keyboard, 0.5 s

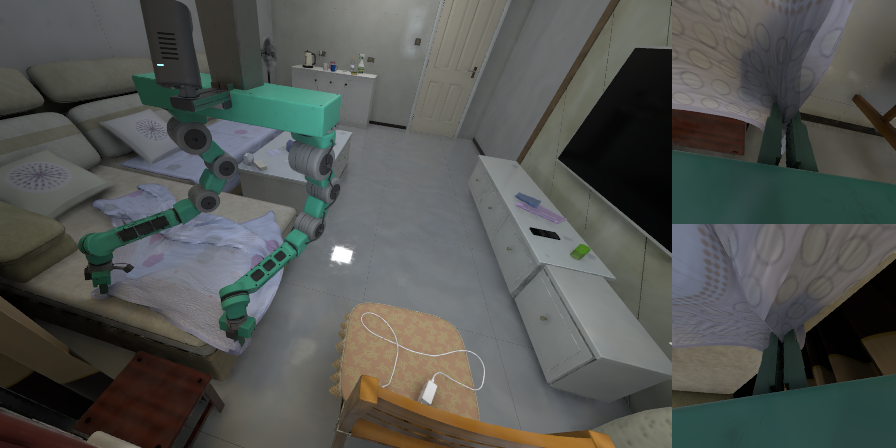R -849 891 573, -25 95 -18, 59 0 -81, 4. L -272 918 405, -4 98 -17, 97 0 -25, 7. Base. Camera 1334, 5 63 78, 100 -9 0

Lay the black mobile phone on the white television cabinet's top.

R> x4 L> a1 f1 x3
